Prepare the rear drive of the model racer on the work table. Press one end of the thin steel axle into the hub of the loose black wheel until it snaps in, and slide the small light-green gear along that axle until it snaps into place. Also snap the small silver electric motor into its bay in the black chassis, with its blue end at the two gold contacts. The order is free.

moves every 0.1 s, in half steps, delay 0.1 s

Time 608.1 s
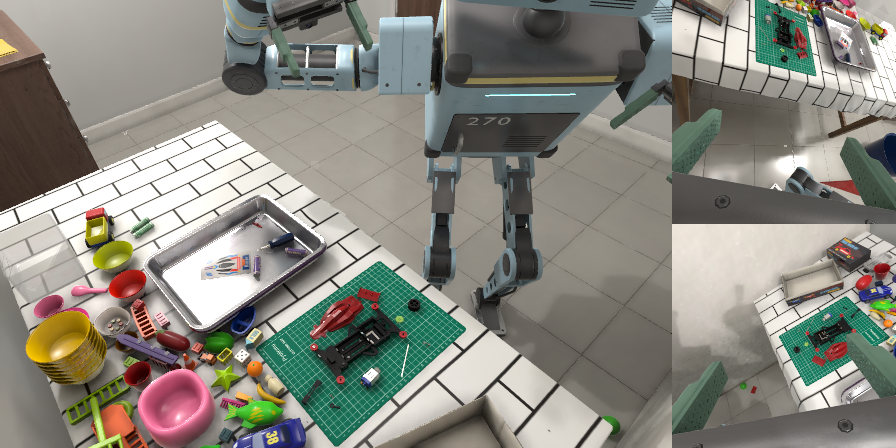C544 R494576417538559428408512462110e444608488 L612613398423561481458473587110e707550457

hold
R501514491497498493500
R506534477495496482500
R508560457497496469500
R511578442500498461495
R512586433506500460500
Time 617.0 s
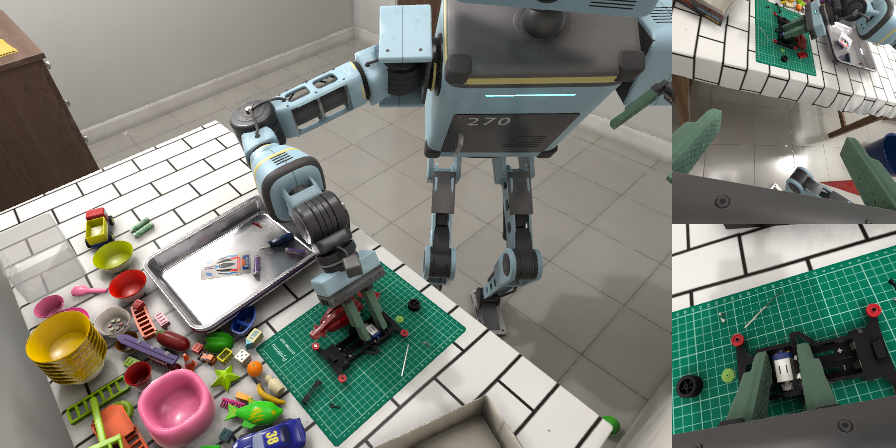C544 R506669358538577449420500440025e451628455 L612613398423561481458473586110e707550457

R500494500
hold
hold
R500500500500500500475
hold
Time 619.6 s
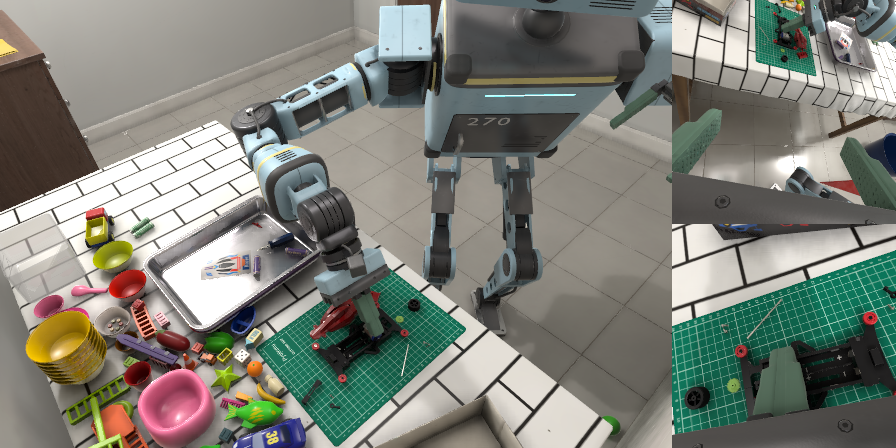C544 R508666355533582452416502446004e455626447 L612612398423561481457473587110e707550457

R513494477543540508500
R515496479543540508513
R515498481543540508500
R516498484545540509504
R515500486543540508500
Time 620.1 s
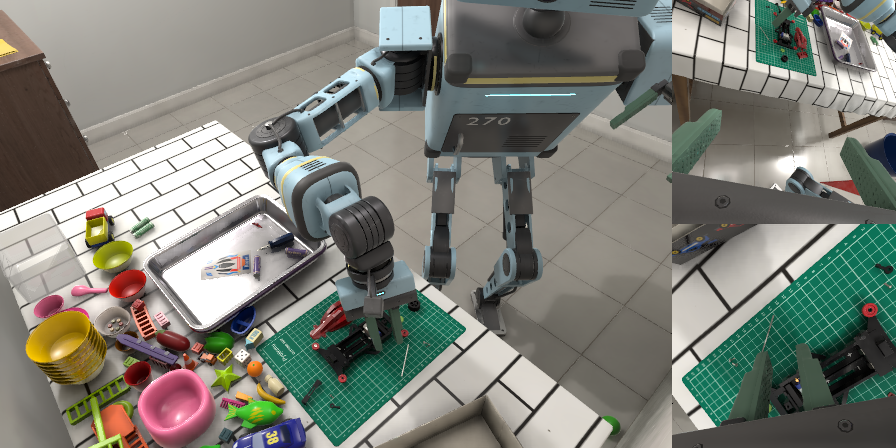C544 R512665349514597480402511484027e470623425 L612613398423562481457473586110e707550457

R516502487543538508500
R513504487540536508500
R515504486539536507500
R512508489533530505500
R512512494525524505500
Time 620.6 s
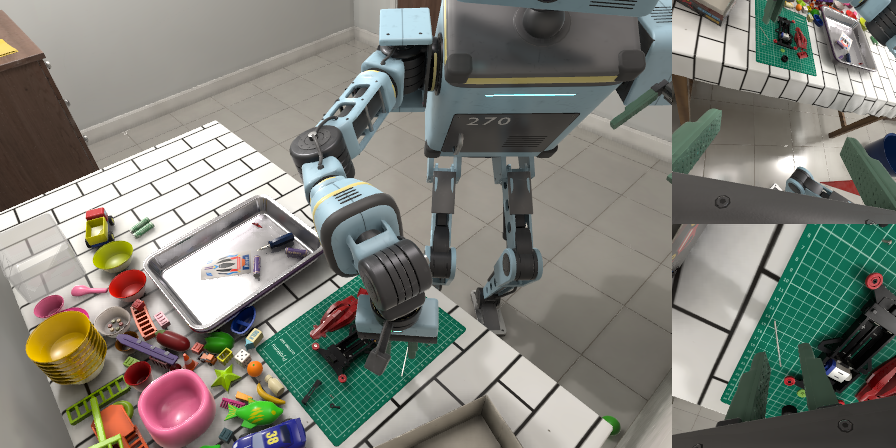C544 R516665345508598516403504522027e493618409 L612613398423562481457473586110e707550457

R505512496515514503500
R501510498
R498506499502502501500
hold
hold
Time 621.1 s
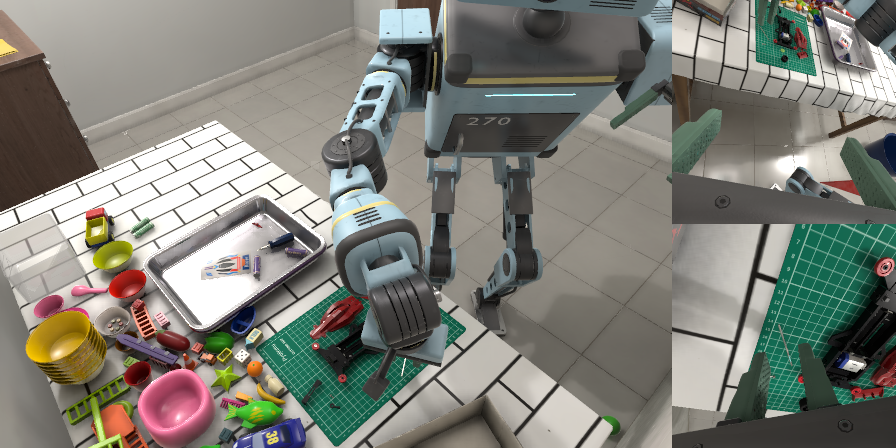C544 R517667344508596525405500531027e501618406 L612613398423562481457473586110e707550457

R500500500
R500502500500498500487
R501510503498498499500
R501520503498496499500
R498524503
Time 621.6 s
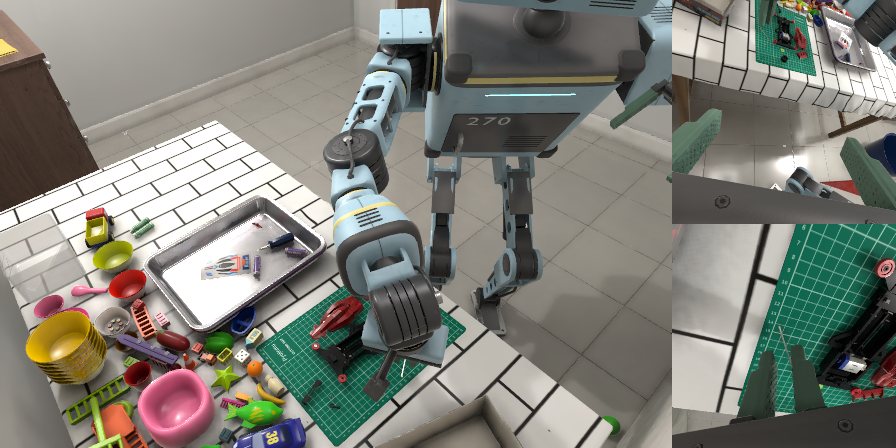C544 R517669344508597524405500530014e500619407 L612613398423561481458473586110e707550457

R502524501500498500500
R502518501
R500512500
R497508501
R500506500
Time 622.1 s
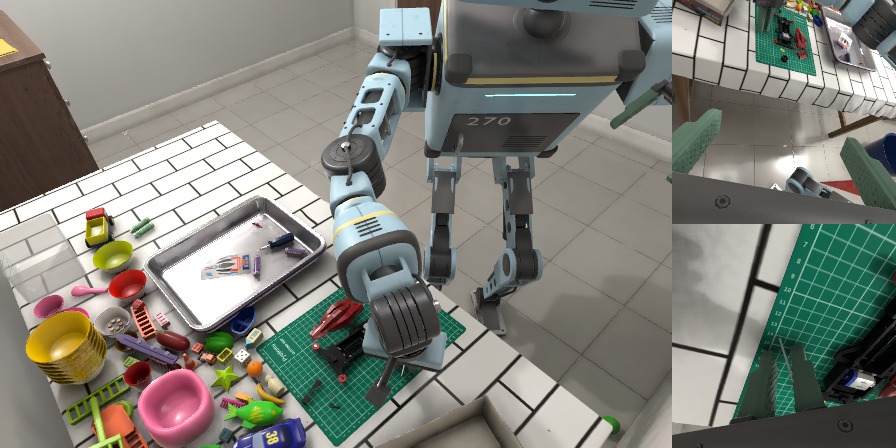C544 R517674345508597525404500529014e500621407 L612613398423561481458473586110e707550457

hold
hold
R500502500500498500485
hold
hold
hold
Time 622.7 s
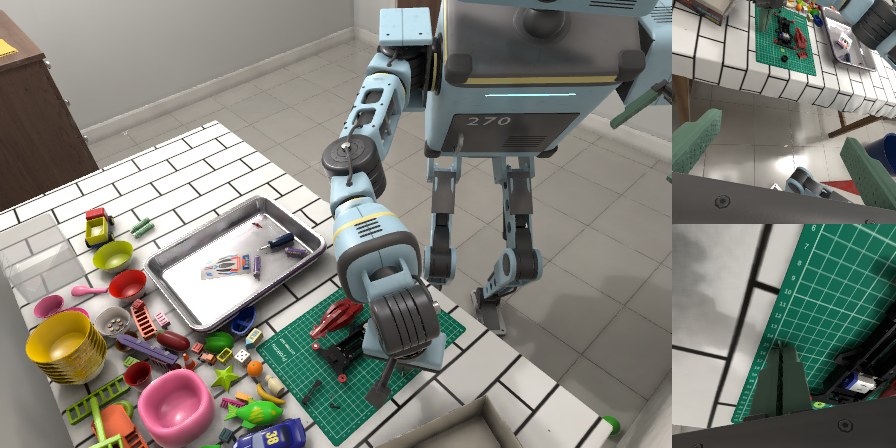C544 R517674344507597524404500528001e500621407 L612613398423561481458473586110e707550457

hold
hold
R503482509494498498500
R506464519487496498500
R509464523478492497500
R510474524472488495500
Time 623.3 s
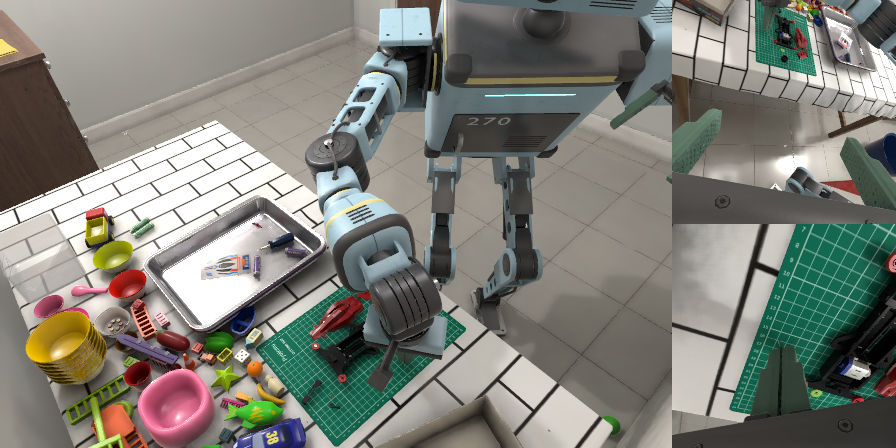C544 R518668348508599515403504524000e488621412 L612613398423561481458473587110e707550457

R510480524469488496500
R512482528463486494500
R516484530456482494500
R516484533451480493500
R518484534450478492500
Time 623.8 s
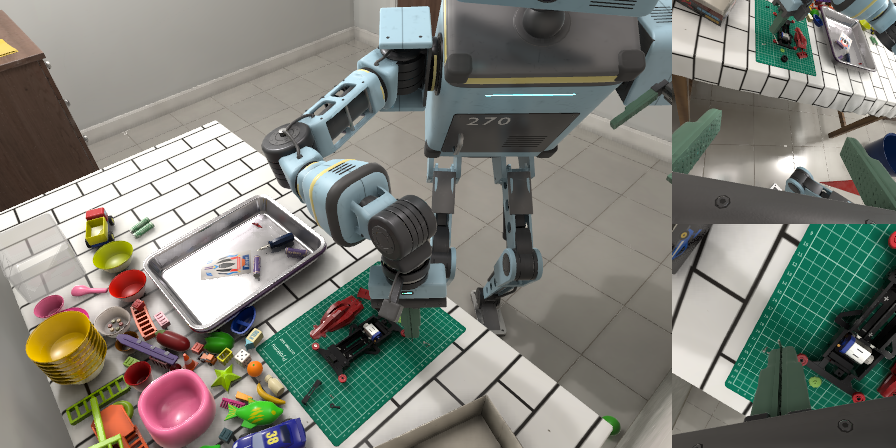C544 R522664356512597478401514506000e468624427 L612613398423561481458473587110e707550457

R518484534448476491500
R518484534448478491500
R518486537447478493500
R519486535447478493500
R517488536447478493500e457502584
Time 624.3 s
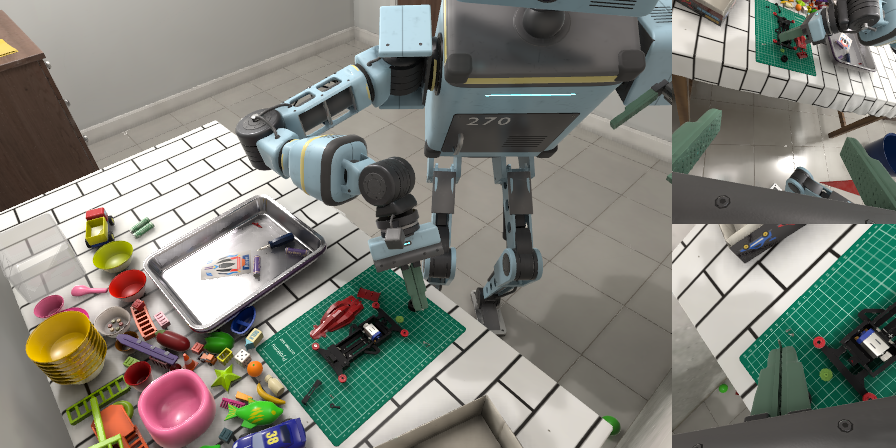C544 R526660364525577442403516480000e456627445 L612613398423561481458473587110e707550457

R516488537445478491500
R516490533454480493500
R513494523467486495500
R508498517476490496500
R504498515480492498500
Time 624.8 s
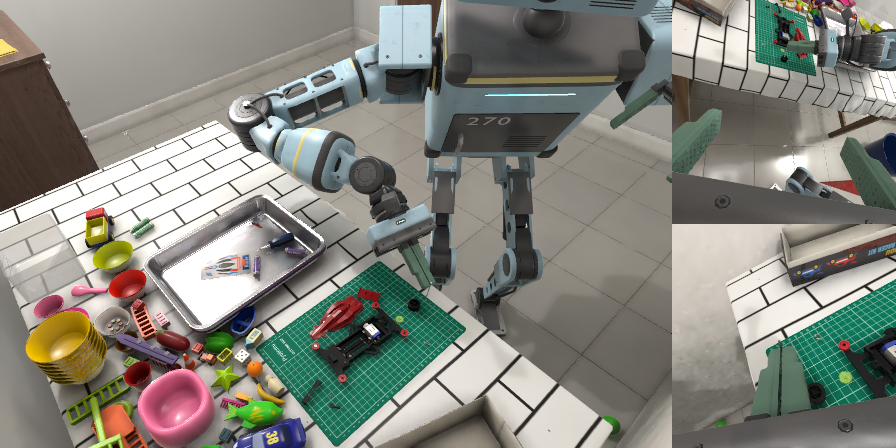C544 R530657373541545421410508458000e448629465 L612613398423561481458473586110e707550457

R505498513480490498500
R507498515481490496500e500528532
R508502513485492497500e508552535
R503504509487496498500e511558537
R497504508488496499500e512550535
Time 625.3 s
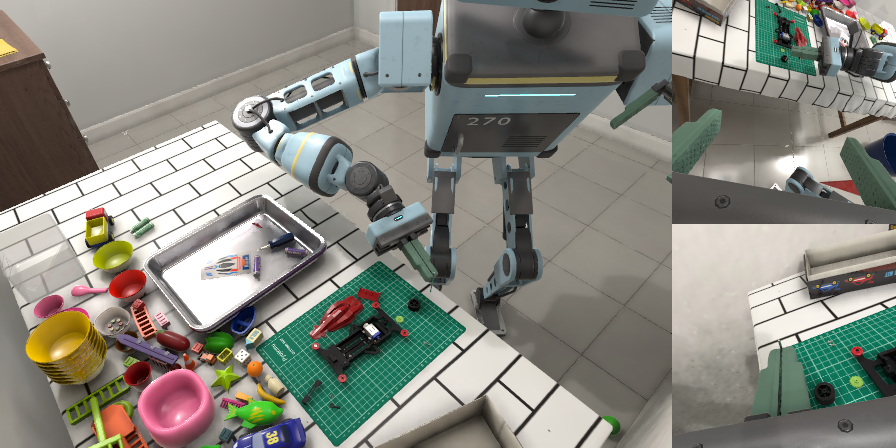C544 R532657377548531418413502450000e449638474 L612613398423561481458473586110e707550457

R499506509489496498500e512544532
R498506506491498499500e511536527
R498506503
R499506502498500499500
hold
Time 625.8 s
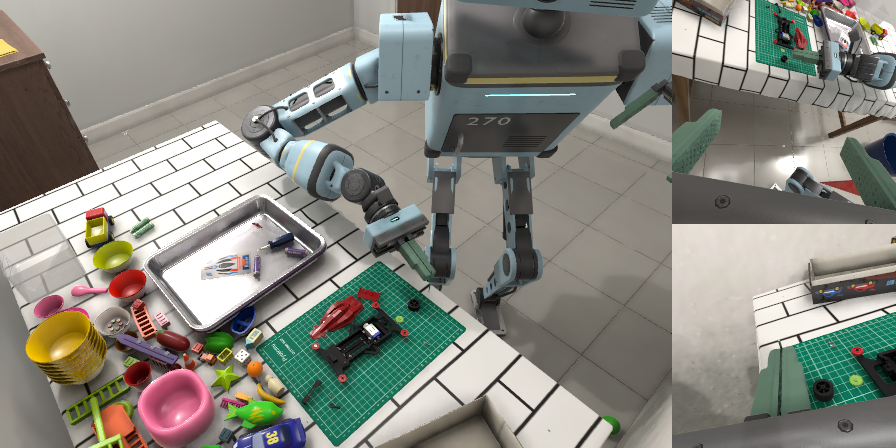C544 R531658378550526417414500449000e451645480 L612613398423561481458473587110e707550457

hold
hold
R486500493e499500504
R473500486e497494508
R471500485e495490507
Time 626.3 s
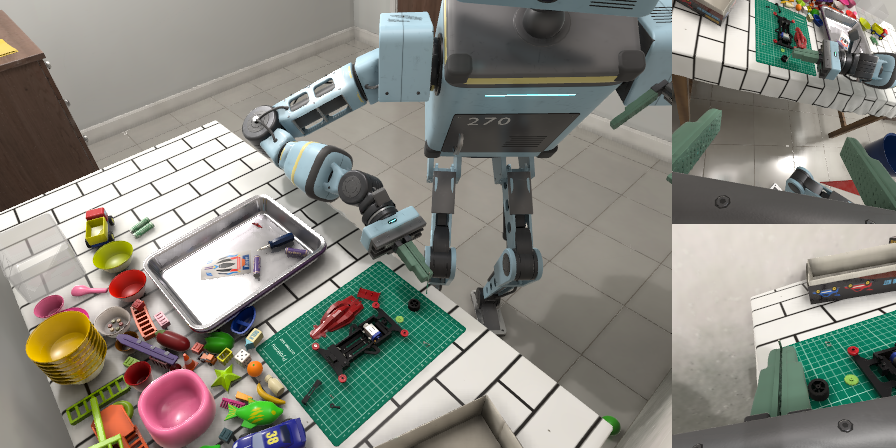C544 R529659377550526417414500449000e451644481 L612613398423561481458473586110e707550457

R477502487e496490502
R485504490e499498502
R490506493e501504503
R494508498e502506504
R498508499e504510505
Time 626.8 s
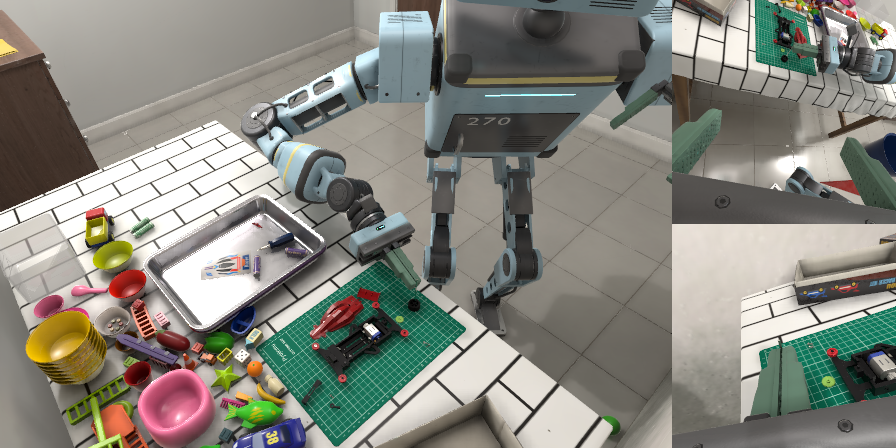C544 R525660375550525417414500449000e450644482 L612613398423561481458473586110e707550457

Re503508502
R500502500
hold
hold
hold
R499502502e504508505
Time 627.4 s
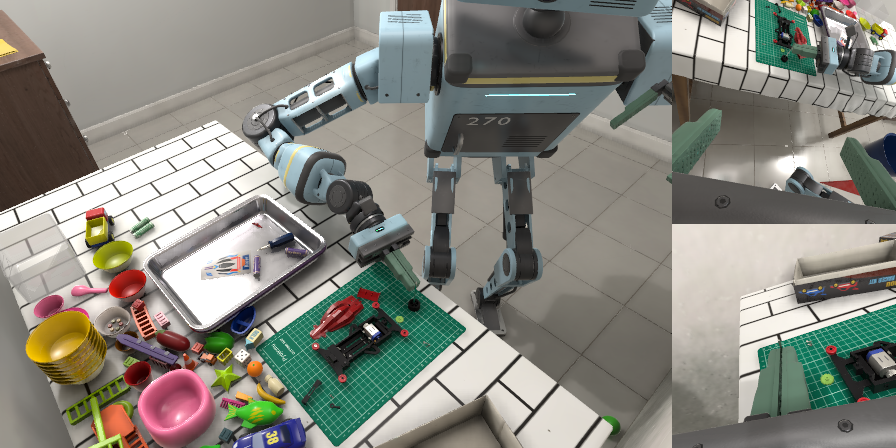C544 R525660375550525417414500449000e451645482 L612613398423561481458473586110e707550457

R501504503e505512506
R502506501e505512503
R501504498e505512503
R498504499e505510503
Re503506502
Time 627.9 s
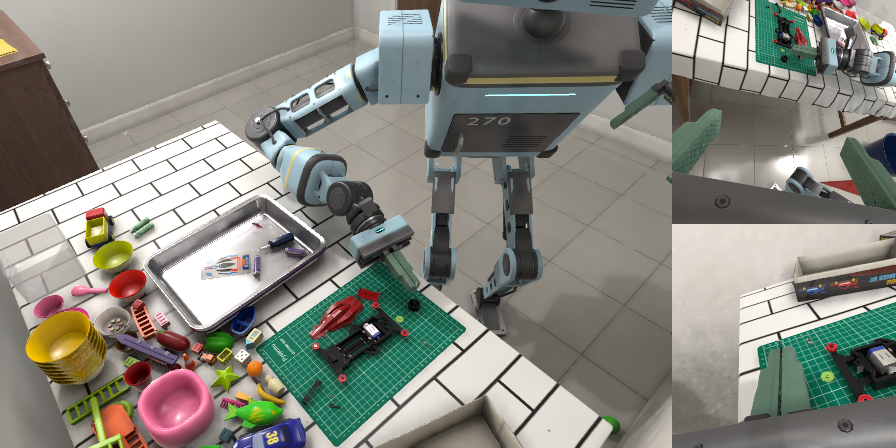C544 R525661375550525417414500449000e452647483 L612613398423561481458473586110e707550457

hold
hold
hold
hold
R500504500
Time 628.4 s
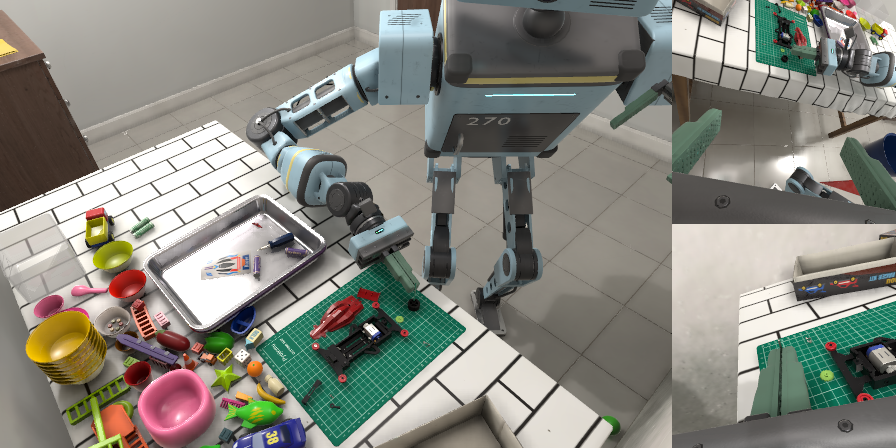C544 R524662375550525417414500449000e452648483 L612613398423561481458473586110e707550457

R501510498
R501512498e508518506
R500512500e508518506
R500512500e505510503
R500510500
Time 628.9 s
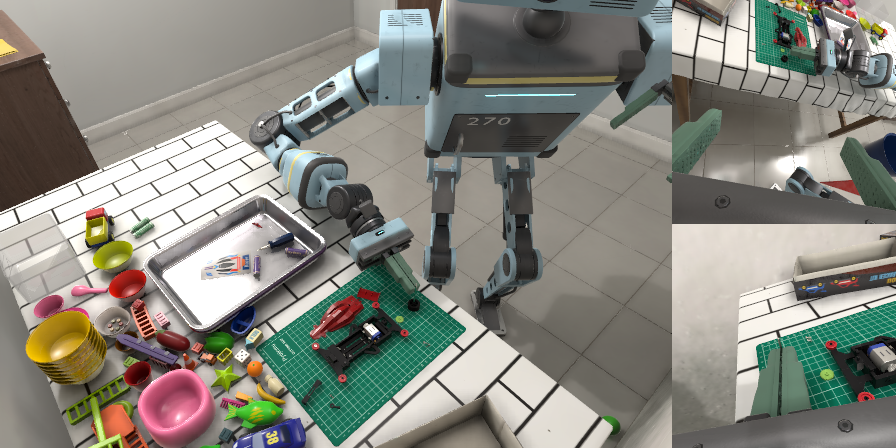C544 R525663375550524417414500449000e454651484 L612613398423561481458473586110e707550457

hold
hold
R500510500
R500512500e503508502
R500512500e503508502
Re502502501
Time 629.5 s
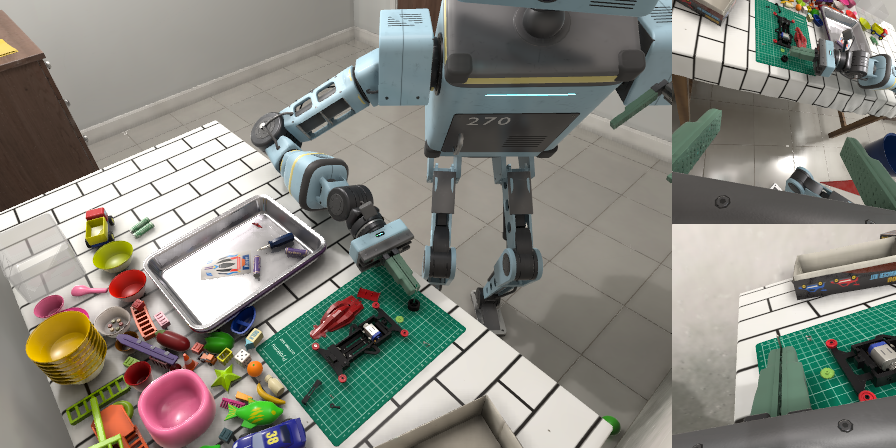C544 R525663375550524417414500449000e454652484 L612613398423561481458473587110e707550457

hold
hold
hold
hold
R500500500500500500515
Re503506502
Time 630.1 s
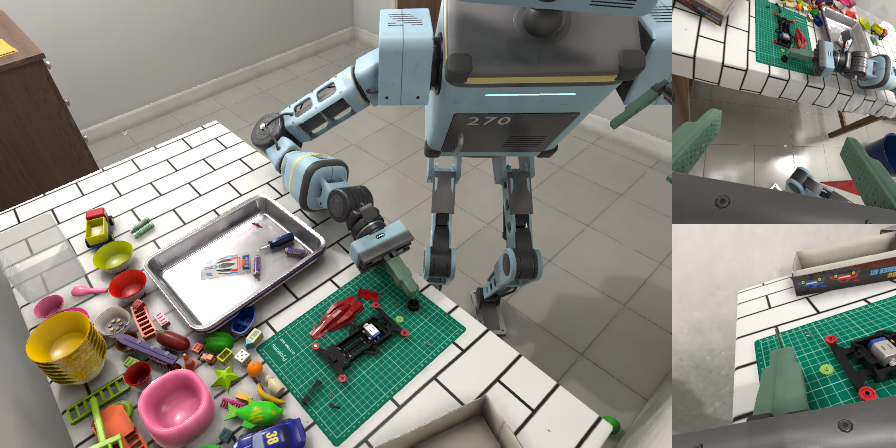C544 R525664374550525417414500449000e454652484 L612613398423561481458473586110e707550457

R502494497
R506488492e507512493
R507484490e508512488
R507486490
R505490493
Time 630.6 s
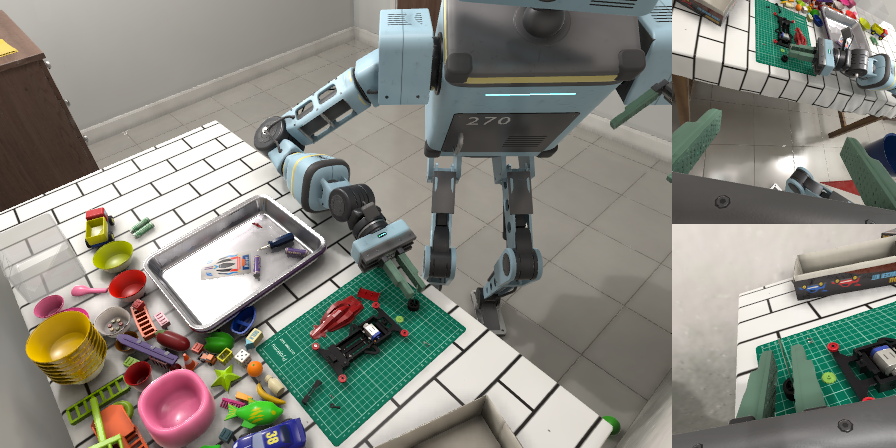C544 R526662373550525417414500449015e456654483 L612613398423561481458473586110e707550457

hold
hold
R500500500500500500485
hold
hold
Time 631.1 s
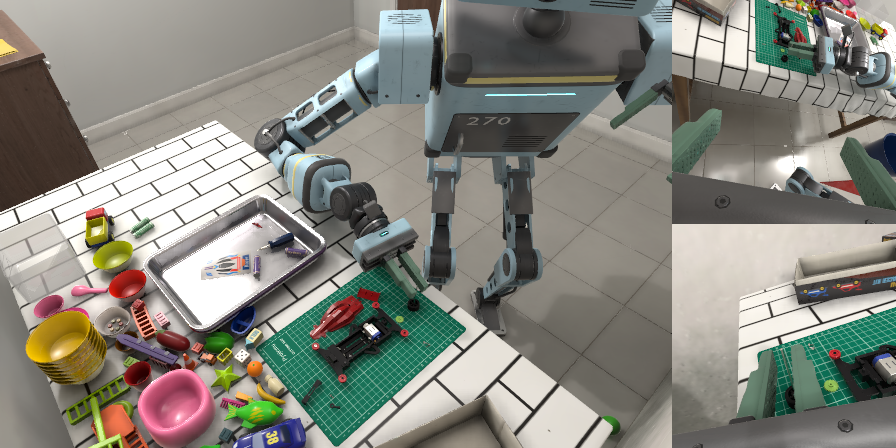C544 R526661372550525417414500449005e456655482 L612613398423561481458473586110e707550457

hold
hold
hold
R499500502495500497500
R496500502491500496500
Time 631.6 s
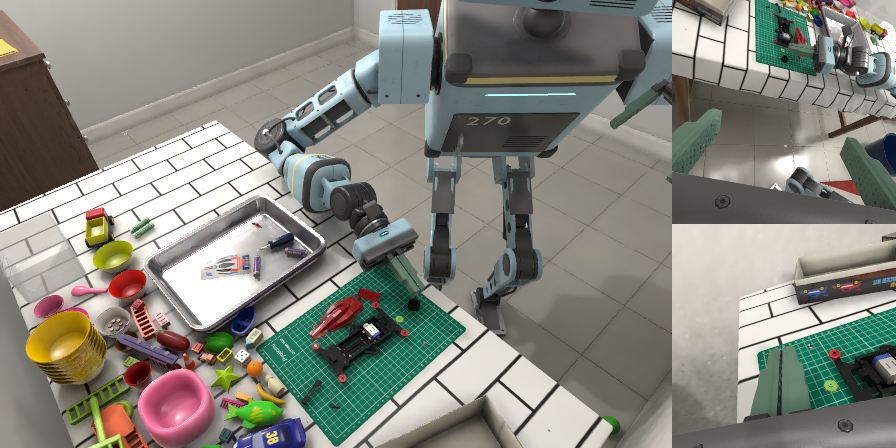C544 R526661372550525417414500449001e456655482 L612613398423561481458473586110e707550457

R496506502
R499510502498500499500
R500512500
R500516500
hold
